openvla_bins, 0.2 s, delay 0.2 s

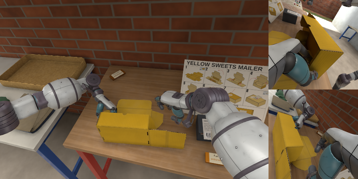R 146 106 775, 0 60 80, -65 -61 45, 27, tips 24 25 134, 25 91 135, 9 54 93. L -158 191 928, -14 98 -12, -98 -12 17, 4, tips 22 -47 151, 30 -71 154, 6 -72 154. Base. Camera 835, -12 -71 -69

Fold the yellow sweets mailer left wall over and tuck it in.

128 128 128 128 128 128 57 128 128 128 128 128 128 128 128 128 125 124 128 144 130 127 0 128 128 128 128 128 128 128 129 128 128 128 128
